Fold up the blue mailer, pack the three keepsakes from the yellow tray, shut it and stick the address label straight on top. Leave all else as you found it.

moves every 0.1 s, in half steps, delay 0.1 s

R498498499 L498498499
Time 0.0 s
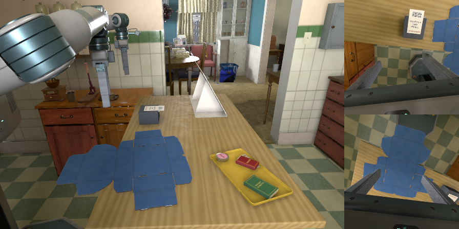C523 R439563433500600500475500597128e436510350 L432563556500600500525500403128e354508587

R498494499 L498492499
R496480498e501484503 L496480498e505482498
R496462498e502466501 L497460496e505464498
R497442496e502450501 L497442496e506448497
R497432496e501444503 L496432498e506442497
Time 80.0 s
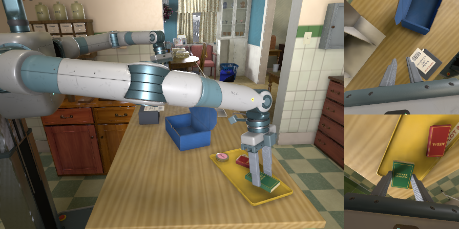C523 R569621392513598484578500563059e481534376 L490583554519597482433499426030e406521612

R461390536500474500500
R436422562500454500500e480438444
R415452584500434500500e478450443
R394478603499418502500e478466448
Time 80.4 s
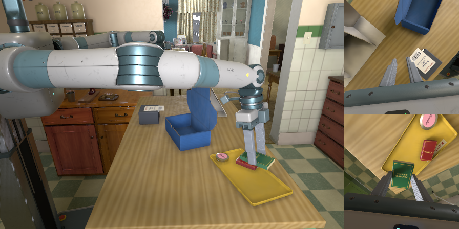C523 R563604399516598486566500575059e479523368 L490583554519597482433499426030e406521612

R383490615501410503500e483478459
R375496622501406503500e486484470
R373498626502404501500
R377500632502402501500
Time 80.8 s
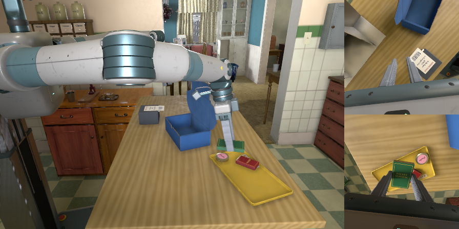C523 R545603417521598495523500597059e475517360 L490583554519597482433499426030e406521612

R384502636501404503500
R397502645501426503500e521498551
R410504651501454503500e532500582
R424504659502478501500e537498610
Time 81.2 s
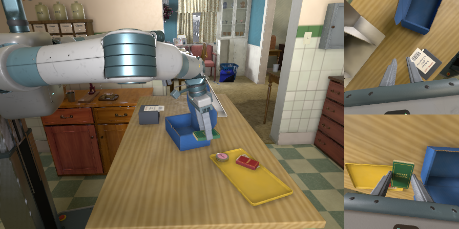C523 R527603440521598505475500597059e476516361 L490583554519597483433500426030e406521612

R437504664e538500630
R445506665
R450506666
R453504663
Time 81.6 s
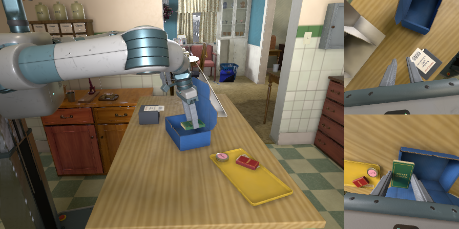C523 R518604466520598506469500595059e482516380 L490583554519597483433499426030e406521612

R454504657e512512650
R462502634e504508631
R469502603
R480500564
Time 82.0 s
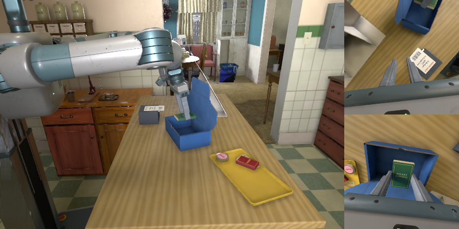C523 R511605491520598506469500595059e484517403 L490583554519597482433499426030e406521612

hold
R495498509
hold
hold
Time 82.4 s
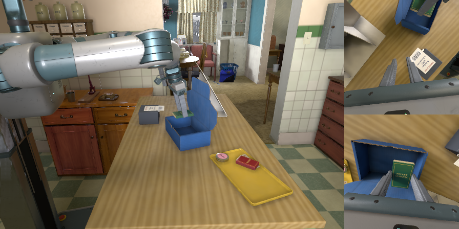C523 R509605497520598507469500595059e484518411 L490583554519597482433499426030e406521612

hold
R501526503
R503554506
R503582508500502500500
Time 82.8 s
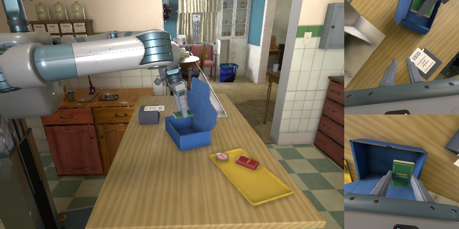C523 R510607498520598507469500595059e484518411 L490583554519597482433499426030e406521612

R505590507e500562525
R503584504e499554524
R500570500
R498558499
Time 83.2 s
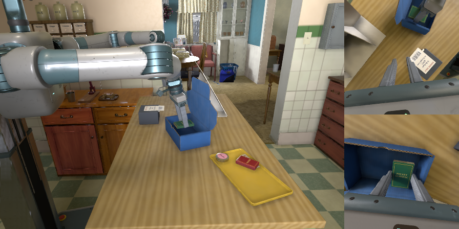C523 R511622499520598506470500595059e484527415 L490583554519597482433499426030e406521612

R498548499
R499534497
R497518496500500500509
hold
